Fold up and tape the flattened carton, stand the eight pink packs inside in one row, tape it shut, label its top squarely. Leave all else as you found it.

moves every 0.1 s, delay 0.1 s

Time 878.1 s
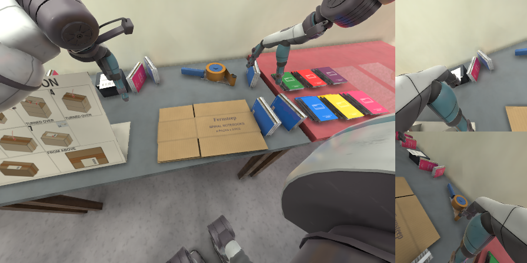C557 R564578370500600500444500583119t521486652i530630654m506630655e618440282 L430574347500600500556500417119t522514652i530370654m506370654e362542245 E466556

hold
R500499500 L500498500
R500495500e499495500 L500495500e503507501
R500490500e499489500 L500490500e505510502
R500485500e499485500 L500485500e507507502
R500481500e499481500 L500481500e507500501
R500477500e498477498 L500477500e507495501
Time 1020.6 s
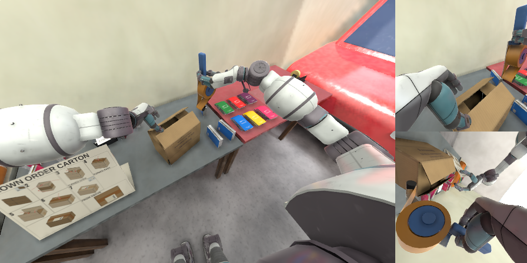C552 R506589408432509573427505432016t521540653i529576654m506576654e630600302 L451619356536590524540508409069t521487653i530397654m506397654e342552263 E486552

hold
R496513497501498502500e496510497 L500511501
R493528494502497504500 L500523501
R490539493502496504500e479540486 L501531501e504516504
R490533494502496505500e473542485 L501528502e504514504
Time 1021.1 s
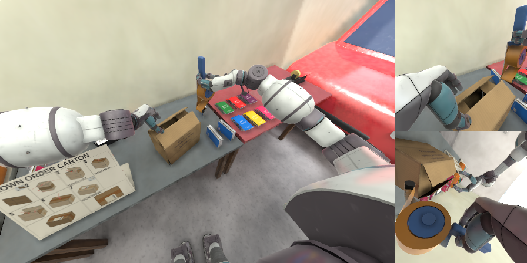C552 R504595407430507571429503430016t521540653i529576654m506577655e628604301 L451624356536590524540508409069t521487653i530397654m506397654e342555263 E486552

R491531493502497504500e470541484 L501527502e505514503
R491531492501497504500e473536484 L500528500e504516502
R492523492499498503500e477530486 L500524500e503514502
R493517493497500504500e479525487 L500522500e503512502
R495509497491501509500 L500516499
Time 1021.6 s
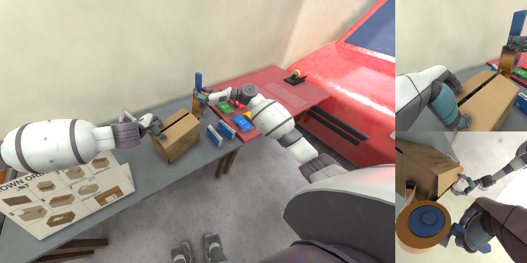C552 R500610403426500567433499426016t521540653i529576654m506577655e614624293 L451637357536590524540509409069t523487653i530397654m507397654e344561265 E486552

R496503499485500516500e472527485 L500510499t499501500m498498501
R497500499482500519500t501524492i500484494m500492496e465532483 Lt498502500
R497500498481500520500 Lt498503501m498498501
R497499499481500520500t506525492i500487495m500489495e462529481 Lm498498501
R497498499483500519500t510525492i500489496
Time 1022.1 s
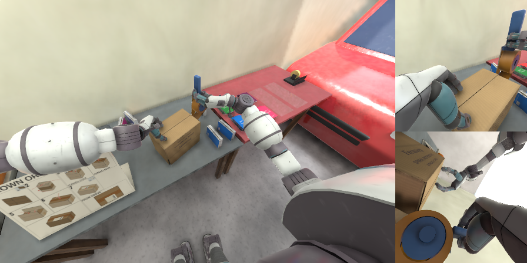C552 R498613401426498568438464431017t513539652i529572653m506580655e600638285 L451639357537590524539508408067t522485653i530397654m507398654e344563265 E486552

R497499499488500513500 Lt497504500
Rt517527492i500494498m500486495 Lt497505500m498497501
hold
Rt520528492i500496498 Lt497505500
R497497499 Lt497506499
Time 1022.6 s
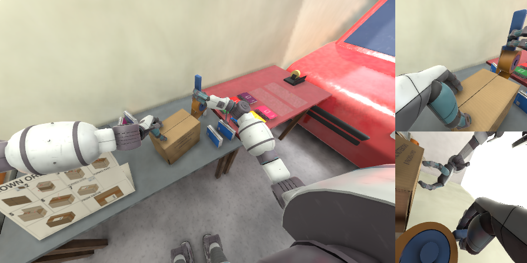C552 R498613401427497568445443439017t508537652i530568652m507581655e591644280 L451639357537590524539508408067t522485654i530397654m506398654e344562265 E486552

R495492497500500501500t522528492 Lm499496501
R493485495501500500500 Lt497507500m499496502
R491482494502499498500t523529491m499485494
R490482492503499496500t524529491
R489484491505499495500t525530491m499486495 Lt497507500m499495501
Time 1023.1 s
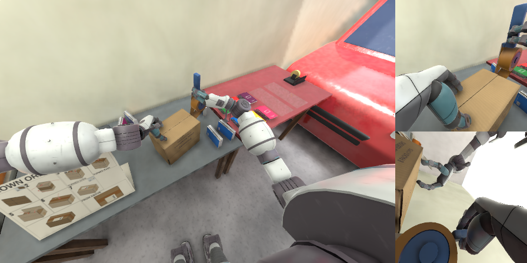C552 R496609400427496568444446437017t509537652i530568652m507581655e592644281 L451639357536590524539508408068t522486653i530397654m506398655e344563265 E486552

R489485490506499495500
R487488489506499494500 Lt497508500m499494501
R486491488507500493500
R485492487507500493500i499496499m499485494
R485493486507499493500 Lm499494501
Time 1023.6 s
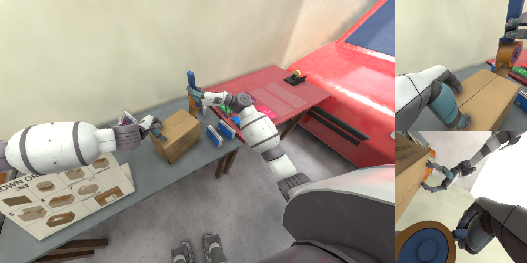C552 R491603395427498568437463431017t511537652i530568652m507581655e597640283 L451639357536590524540508409068t522486653i530397654m506398655e344562265 E486552

R485493487507499492500 Lt496508499
R485493487508499492500 Lm499494501
R485494486508499491500e512489508 Lt496509499
R485495486509499491500e513487509
R485494486510499490500 Lm499494501
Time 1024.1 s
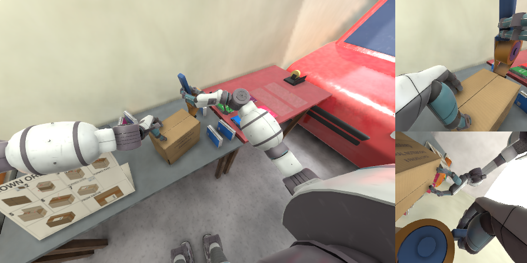C552 R485601388427499568433486427017t512537652i530569653m507580655e603636286 L451639357536590524540508409069t522487653i530397654m506397654e344563265 E486552

R485495486511499489500
R487496486511498488500
R488495486511496488500
R488495486510497489500
R487495487509498491500t520529490i499492497m499487494 Lt496507500
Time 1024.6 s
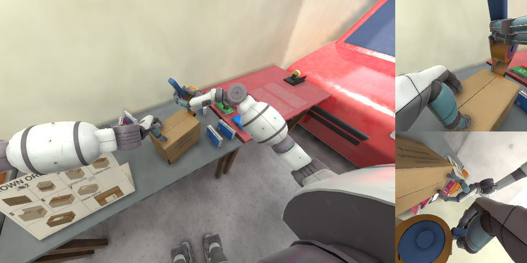C552 R478599382425501567435517426017t516537653i530571653m506579655e610628292 L451639357536590524540508409071t522488653i530397654m506395655e344563265 E486552

R485497486505498494500 Lm499497501
R484498484502499498500
R483501484m501489496 Lt496507500
R483501484499500500500 Lm500498501
R483501484
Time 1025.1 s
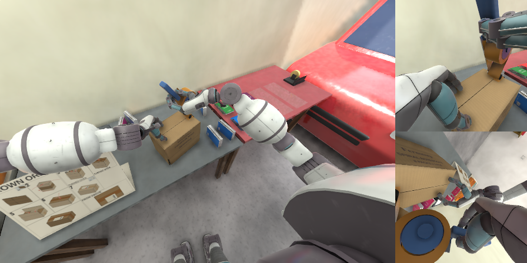C552 R471597374424501566438532428017t518538653i529572653m505578654e611625296 L451639358536590524540508409071t522488653i530397654m506395655e345563265 E486552

R485501486500500500500
R490501491
Lt495506500m499498500
hold
Lm499499500
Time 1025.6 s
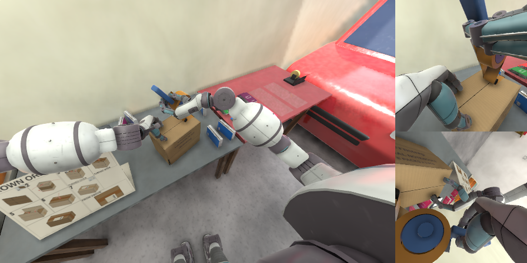C552 R465597368425502566438533429017t519538653i529573654m506578655e608626297 L451639358536590524540508409071t522488653i530397654m506396655e345563265 E486552

hold
L494499494501501501500t494505500m499499501
L483483485502502500500
L475475483505507498500m499501500
L472479490508516494500t502497499m500502499e475481446
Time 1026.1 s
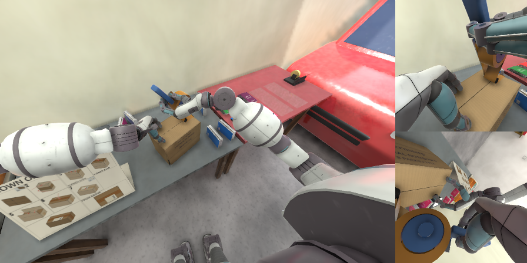C552 R465597368424502565439533428017t519538653i529573654m505578655e608626296 L449637354537590524538508408076t518492654i530397654m505395655e342561260 E486552

L473490496510522492500t504495499e479484448
L473494500510524491500t504495500m501501500
L477497503510524491500
L480497508511524491500
L487499515511524491500
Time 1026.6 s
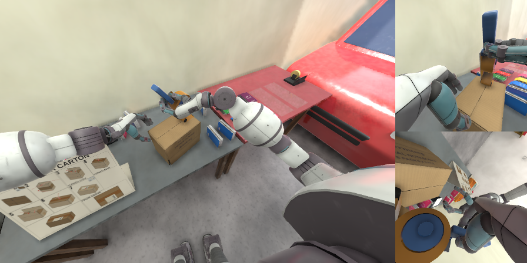C552 R465596368424502565439533428017t519538653i529573654m506578655e609626297 L437630352555581521506521402071t520488653i530397654m506396655e333553237 E486552

L496500525511523491500t501500500
R500503501 L506503534510523491500
L512505540510524491500
L514507541509522492500
L515511536508518494500
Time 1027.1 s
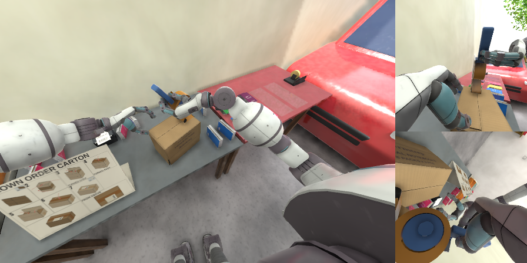C552 R465596368425502566439533428017t519538653i529573654m506578655e608626297 L437629365573568507470541414070t521487653i530397654m506397655e338554253 E486552

L514514527505511496500
L511518516502505498500
R495505494499499500500 L507515508501501499500
R485508485500499499500 L503508503
R477509477502500498500 Lt496502500
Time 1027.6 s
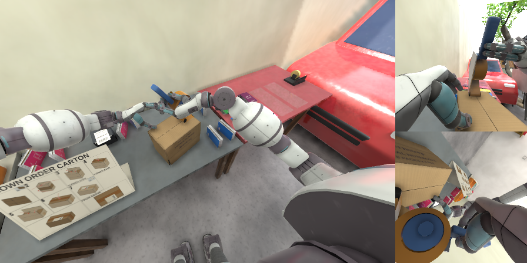C552 R465596367424502565439533428017t519538653i529573654m505578655e608626297 L443635377578563498457550425068t525486653i530397654m506397655e348563271 E486552

R474509474502500498500i500491497m500488495
R475508474501500498500 Lt493503500
R475507475501500498500 Lt493504500
R474506475 Lt492505500
R474505474500499500500 Lt491505499
